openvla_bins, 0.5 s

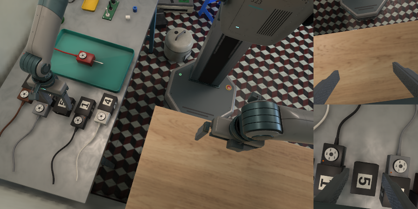R -419 -1 896, -11 50 86, -96 -27 3, 79. L 201 123 679, -7 35 94, 96 27 -3, 128. Camera 1737, 7 -35 -93

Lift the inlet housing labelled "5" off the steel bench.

129 132 133 128 128 128 157 128 128 128 128 128 128 255
